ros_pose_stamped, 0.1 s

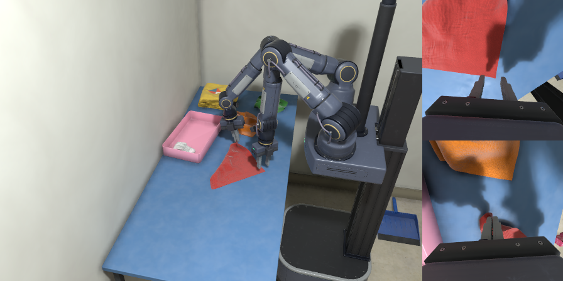R 504 -54 42, -24 0 -97, -97 0 24, 2. L 345 105 43, 2 2 -100, -73 -68 -3, 36. Base. Camera 184 1401 1159, 24 -76 -60, -96 -28 -3
right_pose: {position: {x: 0.5038, y: -0.0543, z: 0.0422}, orientation: {x: 0.701, y: -0.703, z: -0.088, w: 0.086}}
right_gripper: {position: 0.0017}
left_pose: {position: {x: 0.3449, y: 0.1053, z: 0.0428}, orientation: {x: -0.918, y: 0.397, z: -0.004, w: 0.015}}
left_gripper: {position: 0.0356}
base: {forward: 0.0000, left: 0.0000, turn_left: 0.000}

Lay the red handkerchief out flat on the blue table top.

right_pose: {position: {x: 0.5038, y: -0.0544, z: 0.0421}, orientation: {x: 0.701, y: -0.703, z: -0.088, w: 0.087}}
right_gripper: {position: 0.0000}
left_pose: {position: {x: 0.3427, y: 0.1008, z: 0.0273}, orientation: {x: -0.909, y: 0.417, z: -0.007, w: 0.012}}
